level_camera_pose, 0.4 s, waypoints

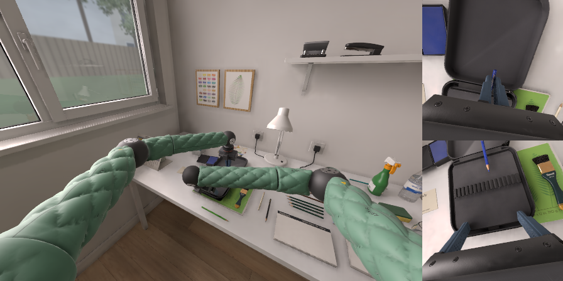R -21 589 614, 29 83 48, 86 0 -51, 104. L 112 569 809, 6 99 12, 86 0 -51, 7. Base. Camera 640, 0 43 90, 100 0 0
R495647404529583548586500449104 L528642452506599512586500449007 B500500500

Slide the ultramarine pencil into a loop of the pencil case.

R495650404528583548586500449104 L527644451507599511586500449000
